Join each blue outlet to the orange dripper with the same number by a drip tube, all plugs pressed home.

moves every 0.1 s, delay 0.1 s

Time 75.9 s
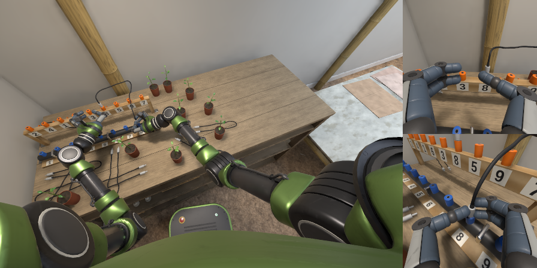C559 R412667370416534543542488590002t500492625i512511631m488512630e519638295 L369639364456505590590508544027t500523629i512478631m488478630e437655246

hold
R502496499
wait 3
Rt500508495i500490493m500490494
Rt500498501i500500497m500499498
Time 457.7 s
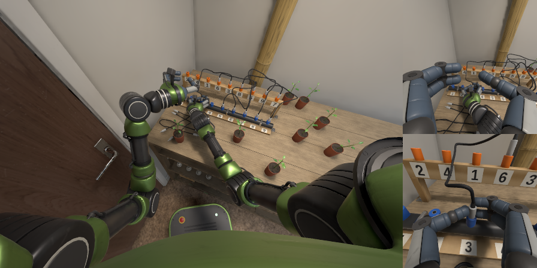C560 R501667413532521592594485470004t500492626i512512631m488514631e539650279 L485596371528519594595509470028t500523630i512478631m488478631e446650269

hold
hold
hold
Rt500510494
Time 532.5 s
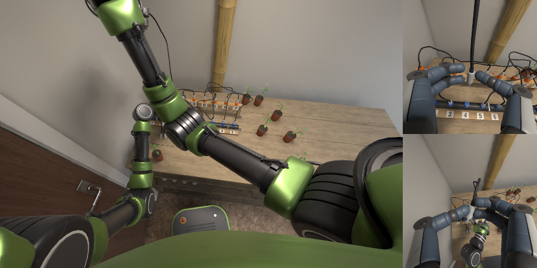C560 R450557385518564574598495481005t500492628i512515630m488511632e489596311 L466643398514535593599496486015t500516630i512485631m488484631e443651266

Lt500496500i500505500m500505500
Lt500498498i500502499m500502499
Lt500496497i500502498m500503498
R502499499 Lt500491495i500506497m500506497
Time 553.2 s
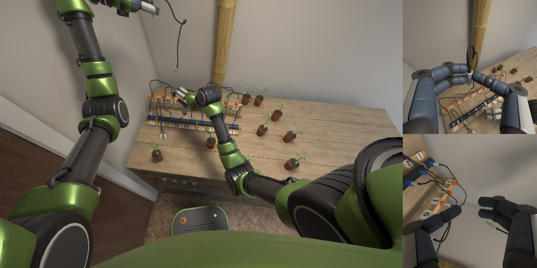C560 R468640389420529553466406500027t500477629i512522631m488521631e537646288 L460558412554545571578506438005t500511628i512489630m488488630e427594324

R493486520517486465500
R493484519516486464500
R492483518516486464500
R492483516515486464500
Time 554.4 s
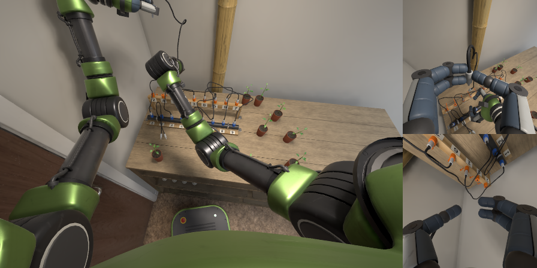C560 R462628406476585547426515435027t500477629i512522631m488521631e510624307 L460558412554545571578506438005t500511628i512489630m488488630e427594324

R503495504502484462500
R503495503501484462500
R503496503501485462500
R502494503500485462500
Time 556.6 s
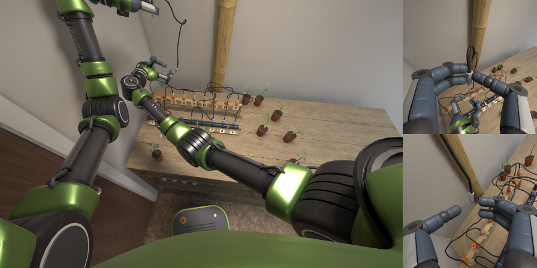C560 R461620413567538564554535423027t500477629i512522631m488521631e496614304 L460558412554545571578506437005t500511628i512489630m488488630e427594324

hold
hold
hold
R510503505501501500500
R518508511502501501500
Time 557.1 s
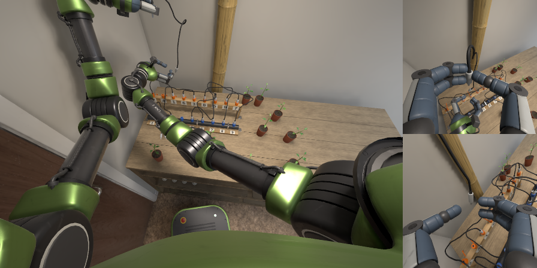C560 R461620413567538564553535423027t500477629i512522631m488521631e496614304 L460558412554545571578506437005t500511628i512489630m488488630e427594324

R524511515503502501500
R524511516504501502500
R520509514
R514506510
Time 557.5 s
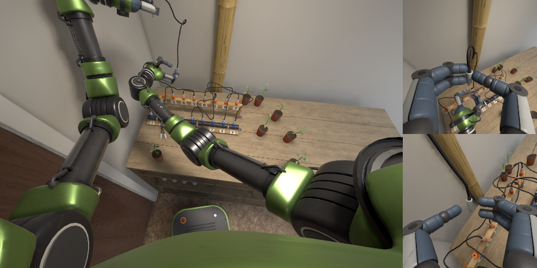C560 R468623418568537563552538423027t500477629i512522631m488521631e500616306 L460558412554545571578506437005t500511628i512489630m488488630e427594324

R508503505
hold
R502499499
hold
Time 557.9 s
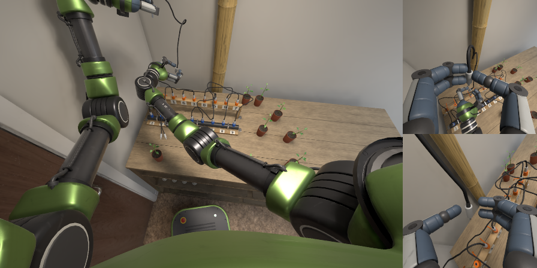C560 R471625421568536564551539424027t500477629i512522631m488521631e501616307 L460558411554545571578506438005t500511628i512489630m488488630e427594324

hold
R502498499501501499500t500504500i500496500m500496500
R501497498t500505500i500495500m500495500
R500497498502501499500t500505500i500495500m500495500
Rt500505500i500495500m500495500
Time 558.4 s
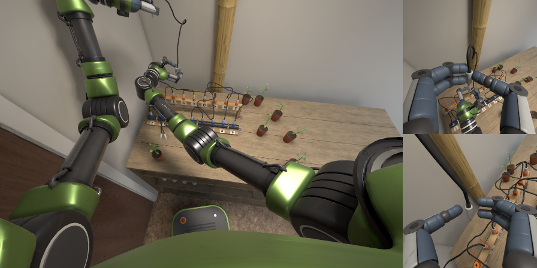C560 R471625421568535564551539423021t500480629i512519631m488519631e501616308 L460558411554545571578506437005t500511628i512489630m488488630e427594324

Rt500505500i500495500m500495500
Rt500505500i500495500m500495500
Rt500502500i500498500m500498500
Rt500502499i500498499m500498499
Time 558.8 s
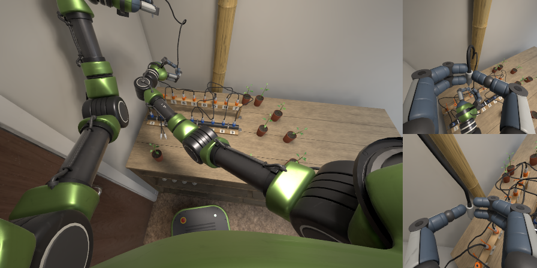C560 R471624421569534564551540424010t500486629i512513631m488513631e501615308 L460558411554545571578506437005t500511628i512489630m488488630e427594324

Rt500504497i500497498m500497498
hold
Rt500501500i500499500m500499500
Rt500498501i500502501m500501501
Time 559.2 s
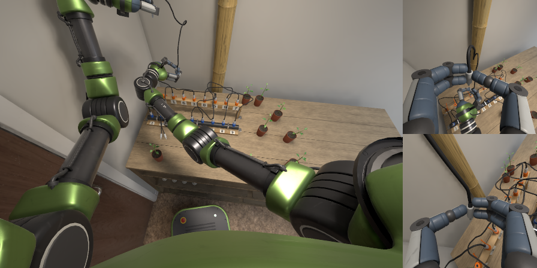C560 R471624421569534564551540424007t500488628i512512630m488512630e501615308 L460558411554545571578506437005t500511628i512489630m488488630e427594324

Rt500496501i500503501m500503501
Rt500495500i500505500m500504500
Rt500495500i500505500m500505500
Rt500493500i500507500m500507500
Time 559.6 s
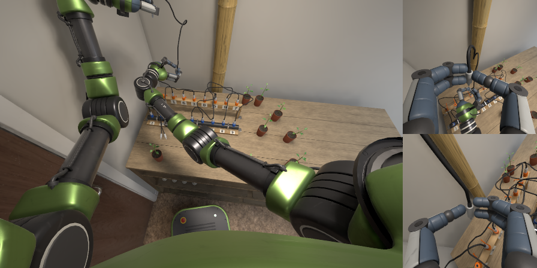C560 R471624421569534564551540424013t500484629i512514631m488515631e501615308 L460558411554545571578506437005t500511628i512489630m488488630e427594324

hold
hold
hold
hold
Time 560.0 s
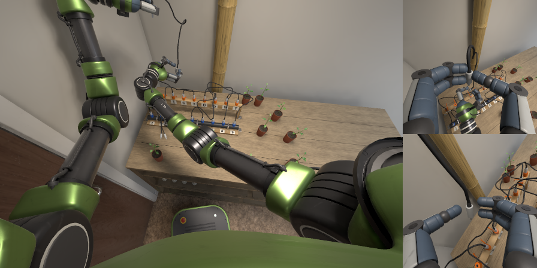C560 R471624421569534564551540424026t500477629i512521631m488521631e501615308 L460558411554545571578506437005t500511628i512489630m488488630e427594324

hold
R503500500499500498500
R503502500498500497500
hold
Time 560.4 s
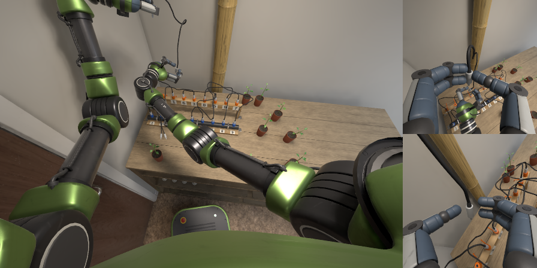C560 R471625421569534564551539424027t500477629i512521631m488521631e501615308 L460558411554545571578506437005t500511628i512489630m488488630e427594324

hold
R502499499
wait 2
R502499500t500505500i500495500m500494499
R502500500500501501500
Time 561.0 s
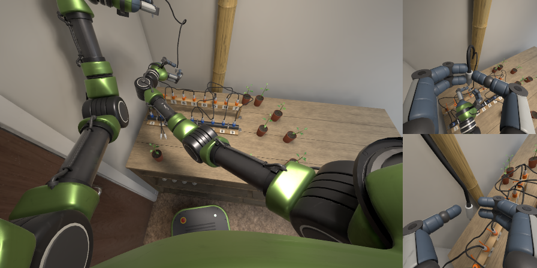C560 R471625421570533563552537423027t500477629i512521631m488521631e501615308 L460558411554545571578506437005t500511628i512489630m488488630e427594324

R502500500t500505500i500495500
Rt500505500i500495500m500495500
Rt500505500i500495500m500495500
Rt500505500i500495500m500495500
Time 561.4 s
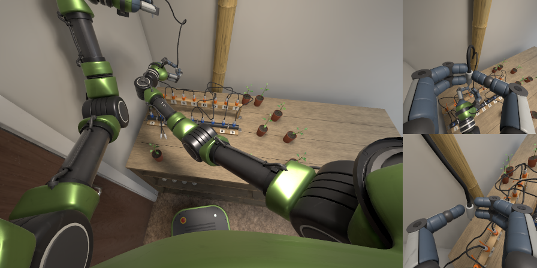C560 R471626422570534563551537422014t500484629i512515631m488515631e500614309 L460558411554545571578506437005t500511628i512489630m488488630e427594324

Rt500501500i500499500m500499500
Rt500502499i500498499m500498499
Rt500504497i500497498m500497498
Rt500506496i500496497m500495497
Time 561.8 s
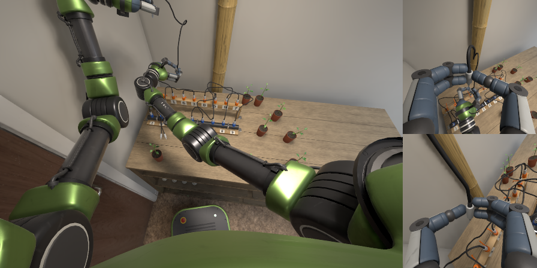C560 R471626422570534563551537422009t500486629i512512631m488512631e500614309 L460558411554545571578506437005t500511628i512489630m488488630e427594324

hold
Ri500496498m500495498
Rt500505498
R502498498501500502500
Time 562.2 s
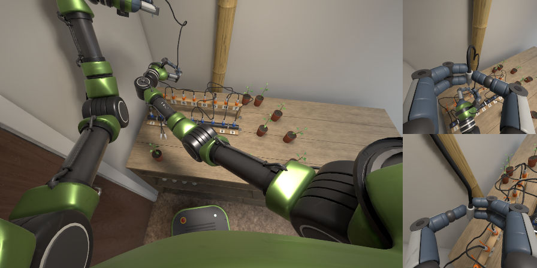C560 R471626422570534563551537422006t500488628i512511629m488511630e500614309 L460558411554545571578506437005t500511628i512489630m488488630e427594324

R504496496504502506500
R505493494509504512500i500496499
R507490492514506520500
R507487490519507526500
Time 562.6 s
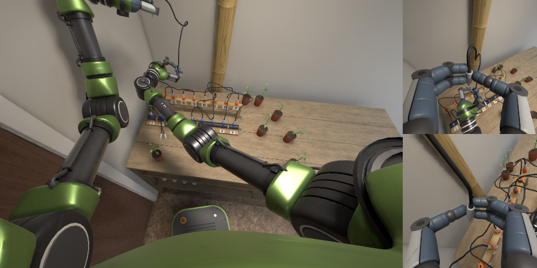C560 R472625421569536563545546424006t500488628i512511630m488511630e501615308 L460558411554545571578506437005t500511628i512489630m488488630e427594324

R507485489522507531500
R506485489524507533500
R505484490525505534500
R504484491525504534500
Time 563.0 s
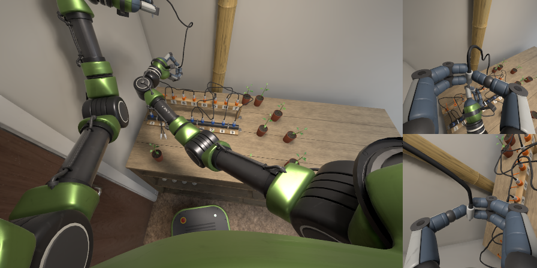C560 R474620418559543568516577438006t500488628i512511630m488511630e502619306 L460558411554545571578506437005t500511628i512489630m488488630e427594324

R503483492525503535500
R502482493525502535500
R502481493526500534500
R501481493526499534500
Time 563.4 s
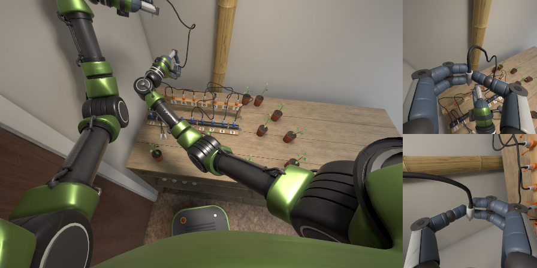C560 R474614415543542580477591465006t500488628i512511630m488511630e504623303 L460558412554545571578506437005t500511628i512489630m488488630e427594324

R501481493525498534500
R501481493525498535500
R501482492524497535500
R501483492524496536500
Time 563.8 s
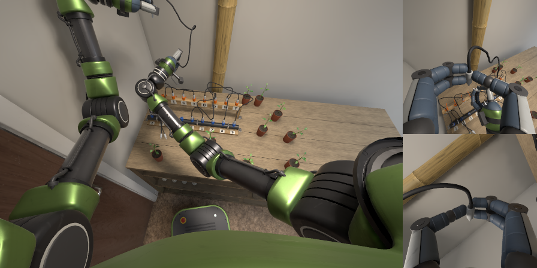C560 R473607414525529592441580491006t500488628i512511630m488511630e506627300 L460558412554545571578506437005t500510628i512489630m488488630e427594324

R501486492523495536500
R501487492522495537500
R502490492521495537500
R502491493520495538500
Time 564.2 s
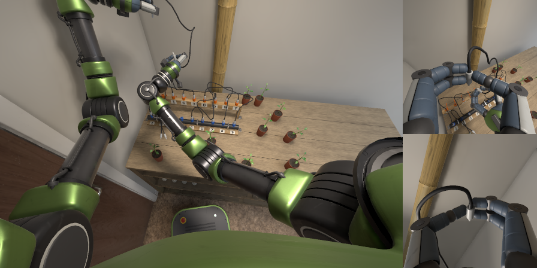C560 R472602411511510599412547505006t500488628i512511630m488511630e508630297 L460558412554545571578506437005t500510628i512489630m488488630e427594324

R503494493519495538500
R504496493517495538500t500504499i500496498m500494497
R505498493517495539500
R506498493516496540500
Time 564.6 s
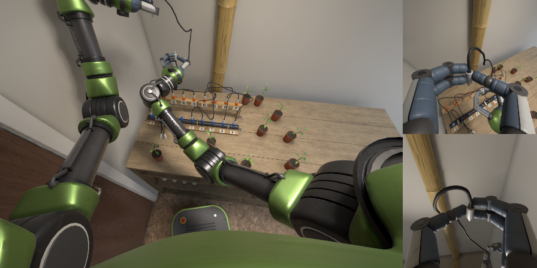C560 R473600409504490599400501505006t500488629i512511630m488511630e510632295 L460558412554545571578506437005t500510628i512489630m488488630e427594324

R508500493516496540500
R510501493515497540500
R511501493515498540500
R512502493515499540500
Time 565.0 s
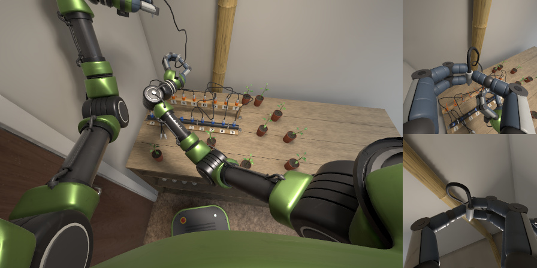C560 R475600407509474596411454496006t500488629i512511630m488511630e512634294 L460558412554545571578506437005t500510628i512489630m488488630e427594324

R513502492515501540500
R515502492515502540500
R516501492516502540500
R517501492516503540500
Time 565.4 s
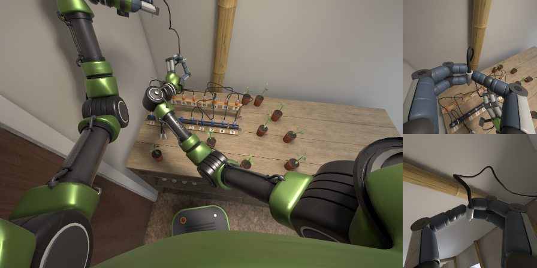C560 R480601405525464590443419484006t500488629i512510630m488511630e512635293 L460558412554545571578506437005t500510628i512489630m488488630e427594324

R517501491517504539500
R518500490517505539500
R518499490518505539500t500505497m500496498
R518499490518506539500
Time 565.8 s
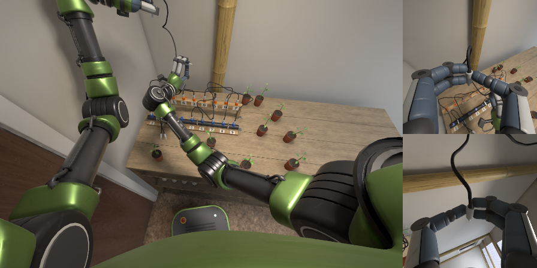C560 R486601402547464580484407467006t500488629i512510630m488511630e513636292 L460558412554545571578506437005t500510628i512489630m488488630e427594324

R517499490519506538500
R516499489519506538500
R514499490520506538500
R513500491520506538500
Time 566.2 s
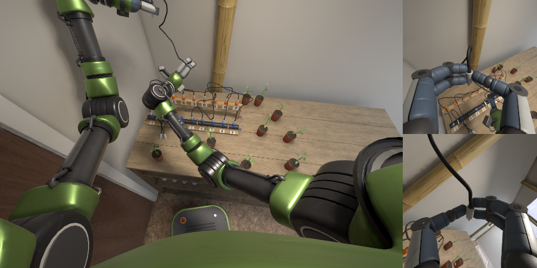C560 R492601398568474569523419446006t500488629i512510630m488511630e513636293 L460558412554545571578506437005t500510628i512489630m488488630e427594324

R511500492520506537500
R509500493520505537500
R506500494520504538500
R504500495520504538500
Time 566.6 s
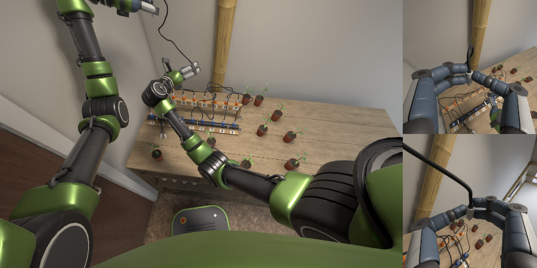C560 R496602396580492559549452427006t500488629i512510630m488511630e513635293 L460558412554545571578506437005t500510628i512489630m488488630e427594324

R501499497519503538500
R499498499519502537500
R497497500518501534500
R495496501517501531500
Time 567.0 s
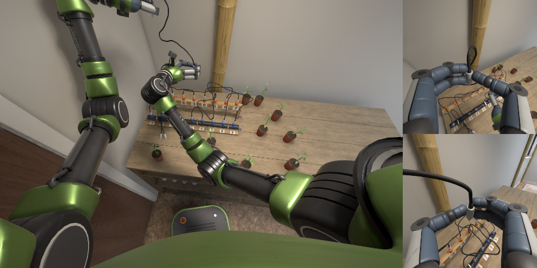C560 R495602395580516557558496419005t500488629i512510630m488511630e513635294 L460558412554545571578506437005t500510628i512489630m488488630e427594324

R495495501515500527500
R495494502512500523500
R496495501510499518500
R497495501507499513500
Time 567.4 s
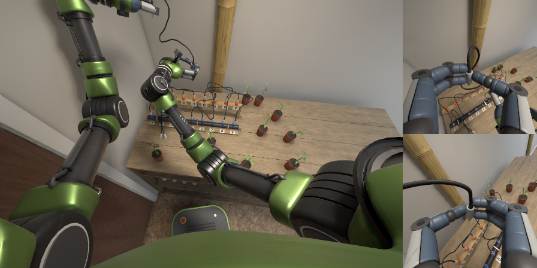C560 R493601396573531561554529421005t500488629i512510630m488511630e513635294 L460558412554545571578506437005t500510628i512489630m488488630e427594324

R499497500504500507500
R500498500502500503500
R501499499
hold
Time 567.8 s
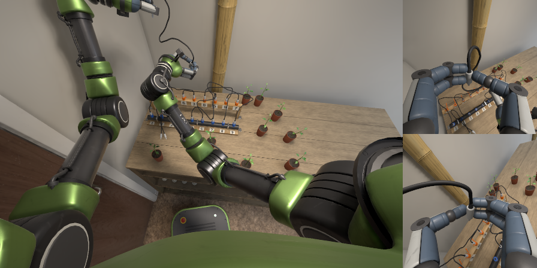C560 R492601397570534563551538423005t500488629i512510630m488511630e512634294 L460558412554545571578506437005t500510628i512489630m488488630e427594324

hold
L502499499
R504499499 L504499500 B500500502
R508500500500501500500 L508499501500501500500 B499500504
R512500500500502500500 L512499502500502500500 B499500507
R515499500500503500500 L517499502500503500500 B499501510
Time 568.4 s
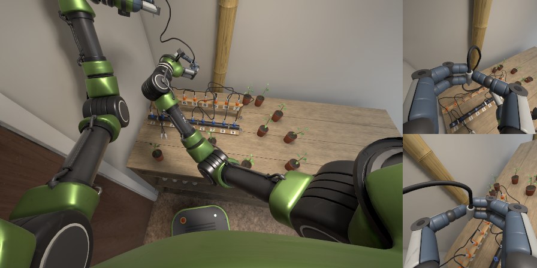C560 R493601397570534563551537423005t500488629i512510630m488511630e513635294 L461558412554545571577505437005t500510628i512489630m488488630e428594324

R519499501500503500500 L521499504500503500500 B499501513
R522499502500504500500 L525499505500504500500 B498501516
R526499502500504500500 L528499506500504500500 B498501518
R529499501500505500500 L532499506500504500500 B497501519
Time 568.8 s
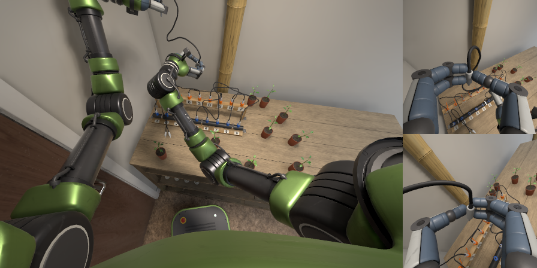C560 R500601397573534560548537420005t500488629i512510630m488511630e515635295 L468558414557545568575505434005t500510628i512489630m488488630e432592326

R531499501500505500500 L534499506500504500500 B497501520
R533499501500505500500 L537498506500505500500 B497501522
R534499501500505500500 L538499506500506500500 B498501523
R535500501500506500500 L538499506500506500500 B497501523
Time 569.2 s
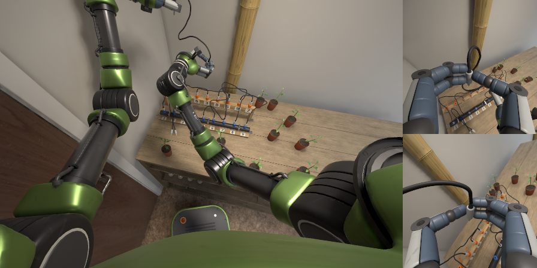C560 R511600398576534555543537418005t500488629i512510630m488511630e519637296 L480558417561545565571505430005t500510628i512489630m488488630e438589328

R535500501500506500500 L538499506500505500500 B497501523
R534499499500506500500 L538499504501505500500 B497501523
R533498498500505500500 L537499502501505500500 B498501522
R531499497501505500500 L535499502500505500500 B497501520
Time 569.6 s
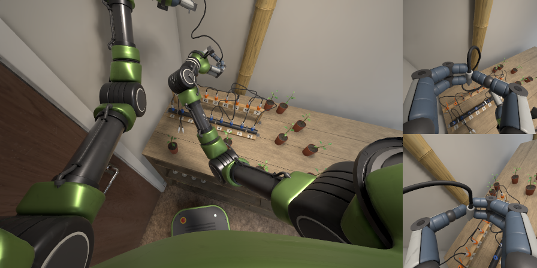C560 R523601398580534550537537415005t500488629i512510630m488511630e523638296 L494557419565545561566505425005t500510628i512489630m488488630e445584329

R529500498500505500500 L532499502500505500500 B497501519
R526500497500504500500 L529499501500504500500 B498501518
R523498497500504500500 L526499500500503500500 B499501515
R519499498500503500500 L522499500500503500500 B499500512
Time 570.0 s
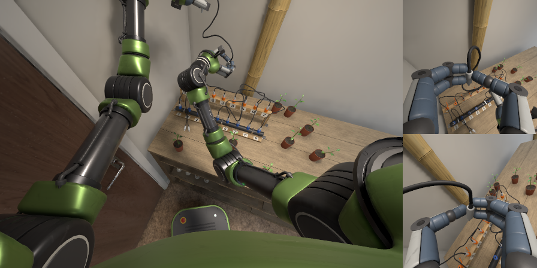C560 R533601398582534545532537413005t500488629i512510630m488511630e527639297 L505558420569545557561505421005t500510628i512489630m488488630e450579330

R516499498500503500500 L518499500 B498500510
R512499498 L513500499500502500500 B499500508
R508499497 L508499498
B500500501
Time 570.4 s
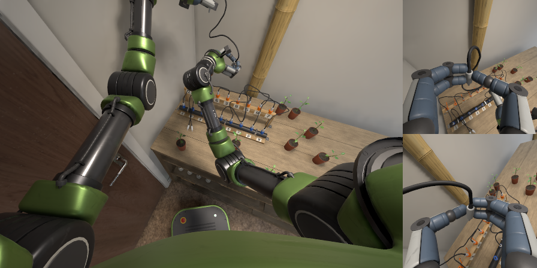C560 R538600397584534543530537412005t500488629i512510630m488511630e528640296 L511558420570545555559505420005t500510628i512489630m488488630e453576330

hold
L500499498
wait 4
R500498499e499501504 L500498498e500497501
Re498504506 Le500498502
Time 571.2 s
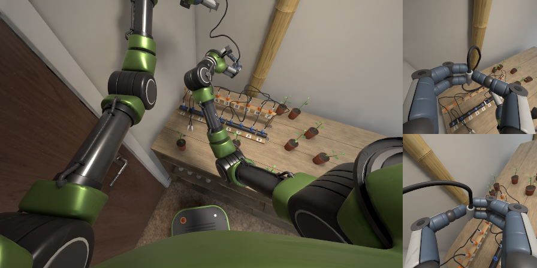C560 R539601397584534543530537412005t500488629i512510630m488511630e529640296 L511558420570545555559505419005t500510628i512489630m488488630e454576330

Re496507508 Le500498502
Re496509509 Le500499502
Re495511511 Le500499502
Re494513512 Le500499502
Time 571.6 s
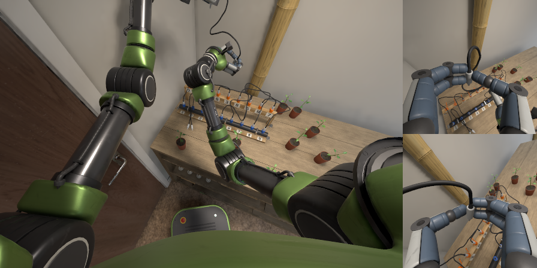C560 R539597397584534543530537412005t500488629i512510630m488511630e528639298 L511554421570545555559505419005t500510628i512489630m488488630e454572330

Re494514513 Le500499502
R500498498e493513514 Le499498501
Re493513514 Le499498501
Re493513514 Le499497500
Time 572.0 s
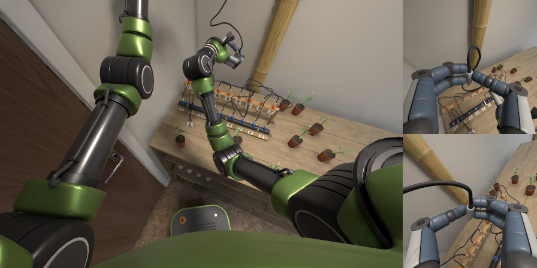C560 R539589397584534543530537412005t500488629i512510630m488511630e526636302 L511546421570545554559505419005t500510628i512489630m488488630e454565331

Re494512513 Le499496500
R500499499e495510512 Le499496499
Re496508510 Le499496499
Re497507508 L500500498e499496499
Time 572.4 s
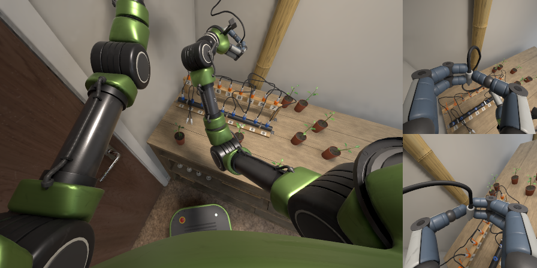C560 R539580397584534543530537412005t500488629i512510630m488511630e524632306 L511537421570545554559505419005t500510628i512489630m488488630e454556331

R500500498 Le499495498
hold
L500500497
hold
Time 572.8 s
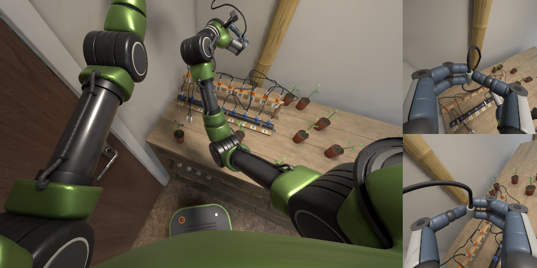C560 R539576397584534543530537412005t500488629i512510630m488511630e523629309 L511532421570545555559505419005t500510628i512489630m488488630e454551331

hold
hold
R501501500501496498500 L499510504501496501500
R502503502502492496500t500507496i500496498m500494497 L497522511501491502500
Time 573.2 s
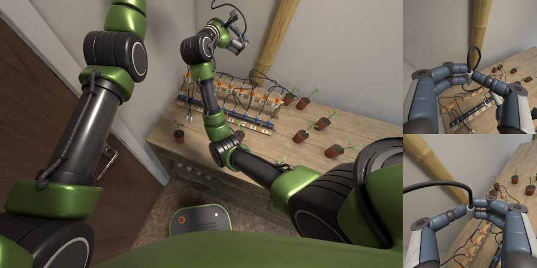C560 R539576397584534543530537412005t500488629i512510630m488511630e523629309 L511533421570545555559505419005t500510628i512489630m488488630e454552331

R503506505504485495500i500495498 L495540519502485501500
R504507507505481495500t500508496m500493497 L494553523502480499500t500492495
R506508509505478499500m500493496 L493565523501478496500
R507508512504477503500 L493571521500479492500
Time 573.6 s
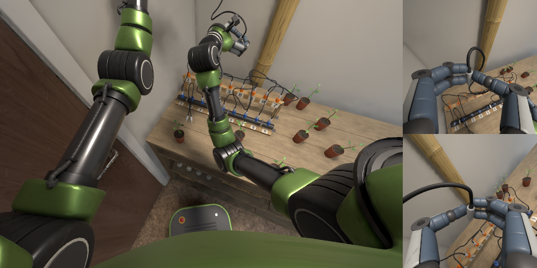C560 R539577400578528556544538419005t500489628i512510630m488511630e527635304 L510544427561545565571507430005t500511628i512489630m488488630e455565331

R507507516502478509500 L493575517499482486500
R507507519499479513500 L493577513498484482500
R506506523496480515500 L492578510497486479500i500507497m500507497
R505504525493481515500 L490578508496487479500
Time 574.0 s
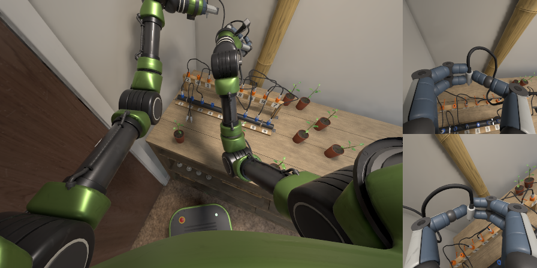C560 R541580406558532575561545434005t500489628i512510630m488511630e536639302 L507570435550539578585495448005t500511628i512489630m488488630e455592326

R504504527492482511500 L486578507496488480500
R502504529492483505500 L483577506497488484500
R500511534493485495500 L481575505501488491500
R497517539496487484500 L481571504505488499500
